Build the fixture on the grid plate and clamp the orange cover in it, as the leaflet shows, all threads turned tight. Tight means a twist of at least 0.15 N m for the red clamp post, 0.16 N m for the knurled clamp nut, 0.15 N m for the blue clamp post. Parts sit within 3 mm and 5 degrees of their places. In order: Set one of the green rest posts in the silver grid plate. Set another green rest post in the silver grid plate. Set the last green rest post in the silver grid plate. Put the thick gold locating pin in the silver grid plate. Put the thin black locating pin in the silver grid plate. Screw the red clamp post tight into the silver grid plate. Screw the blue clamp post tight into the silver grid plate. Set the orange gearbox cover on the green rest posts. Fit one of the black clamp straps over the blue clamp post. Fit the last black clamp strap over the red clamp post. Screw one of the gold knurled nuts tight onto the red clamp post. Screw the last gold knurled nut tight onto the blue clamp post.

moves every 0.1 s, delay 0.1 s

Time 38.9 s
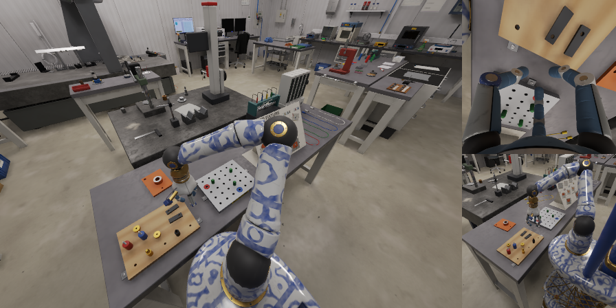C543 R452646341501600501442499581039t500472646i524513646m476514647e531558338

R471499456
R472499456e464492497
R472499456
R471499456
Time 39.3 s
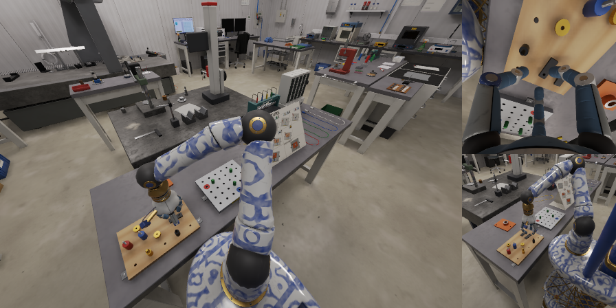C543 R440645322500600501442499581039t500472646i524513646m476514647e516553337

R471499456e459495492
R471501457e459498493
R473505459e458501491
R478511467
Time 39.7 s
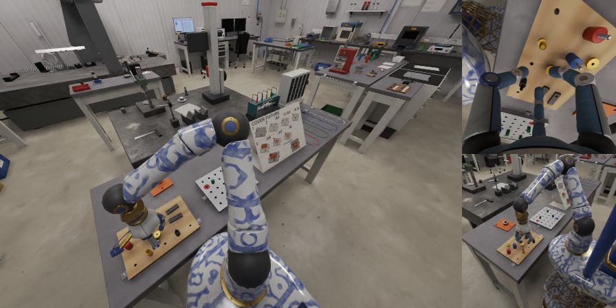C543 R427646304500600501442499581039t500472646i524513646m476514647e498550333

R487518480
R495517492
R499509497499500500500
hold
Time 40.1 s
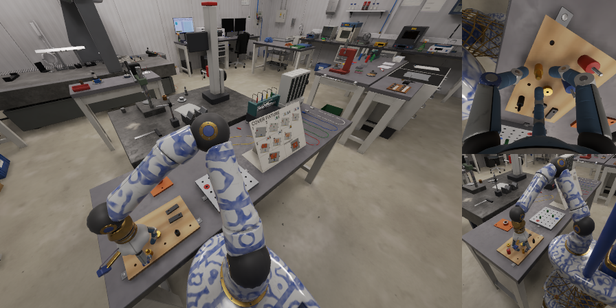C543 R423652296500600501442499581039t500472646i524513646m476514647e486552331

hold
hold
R500506501t500505500i496498500m505497500
R500513500t500510500i491495500m510494500
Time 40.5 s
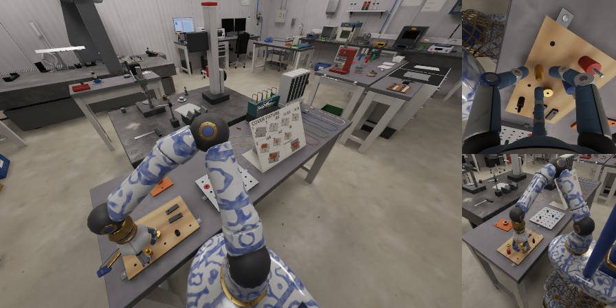C543 R422652296500600500442500581039t500472646i524513646m476514647e486552331

R500515500t500511500i490495500m510494500
R500513500t500511500i490495500m509495500
R501507500t500508497i490494495m511494495
Rt500518490i477487485m524486484
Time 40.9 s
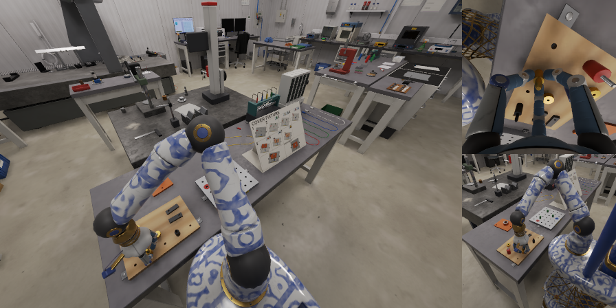C543 R422658296500600500442500581016t500484646i514508647m486508647e483554332

R500500500t500524485i471483476m530482475
Rt500524485m530483475
Rt500526483i469482474m532481472
Rt500526482i469482473m532481471
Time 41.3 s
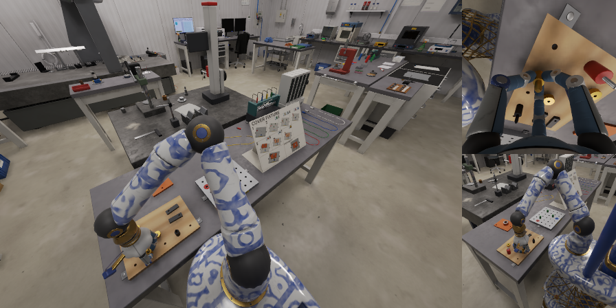C543 R422658296500600500442500581011t500486645i512507644m489507645e483554332

Rm533480470
R500497500t500526482i469482472
R500485500i468481471m533479469e508497501
R501471501t500527482m534479468e516493499
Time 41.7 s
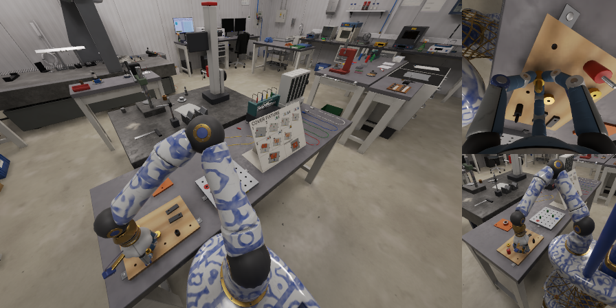C543 R423657296500600500442500581011t500487644i511507644m489507645e483554332

R507463508t500527481i467481470e528488498
R515462516m534479467e537488499
R526474526e545492504
R534489534e548499508
